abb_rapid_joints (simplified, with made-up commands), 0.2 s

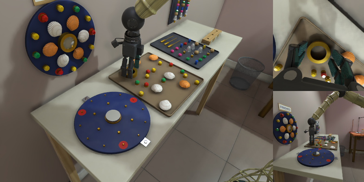R joints 122 9 12 83 -23 -42 16, 861 -207 30, 0 1 -100, 1 -100 -1, 74. Torso joints 625. Base. Camera 630 418 523, 21 -70 -69, -93 -35 6
MoveAbsJ [121.8,8.8,12.4,83.3,-22.6,-41.6,15.9], v10, fine, tool0;
g_MoveTo 74.4;
Set_torso [625.4];
Set_base [0.0,0.0,0.0];

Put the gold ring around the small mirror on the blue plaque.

MoveAbsJ [121.5,8.8,12.4,83.3,-22.8,-41.2,16.1], v30, fine, tool0;
Set_base [0.2,0.0,0.0];
